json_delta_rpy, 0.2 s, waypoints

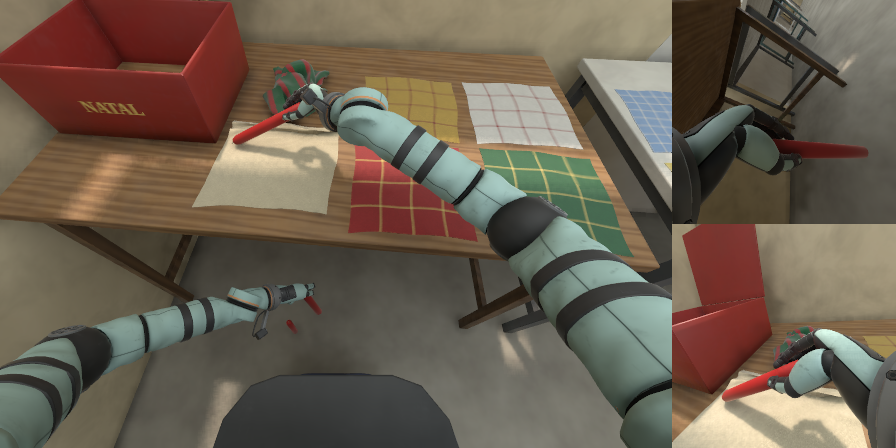R 681 100 902, 14 83 -54, 99 -10 11, 13, tips 12 26 104, 18 49 105, 3 54 105. L 420 92 494, 30 -16 -94, -28 93 -25, 17, tips 13 -23 104, 18 -53 106, 3 -52 105. Base. Head 0 46. Camera 189 1 1265, 52 0 -86, 0 -100 0

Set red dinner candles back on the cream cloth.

{"right": {"position": {"x": -0.6, "y": -2.3, "z": -5.8}, "rotation": {"roll": -0.8, "pitch": 0.2, "yaw": 0.0}, "grip": 0.00, "thumb": {"thumb_x": 0.0, "thumb_y": 11.0, "thumb_z": -3.0}, "index": {"index_x": 0.0, "index_y": -1.0, "index_z": 0.0}, "middle": {"middle_x": 1.0, "middle_y": -8.0, "middle_z": -3.0}}, "left": {"position": {"x": 0.1, "y": -0.6, "z": 0.2}, "rotation": {"roll": 0.1, "pitch": -0.2, "yaw": 0.0}, "grip": 0.03, "thumb": {"thumb_x": 1.0, "thumb_y": -14.0, "thumb_z": -3.9}, "index": {"index_x": -1.0, "index_y": 11.2, "index_z": -3.6}, "middle": {"middle_x": 0.6, "middle_y": 3.1, "middle_z": -1.8}}, "base": {"forward": 0.0, "left": 0.1, "turn_left": 0.0}}
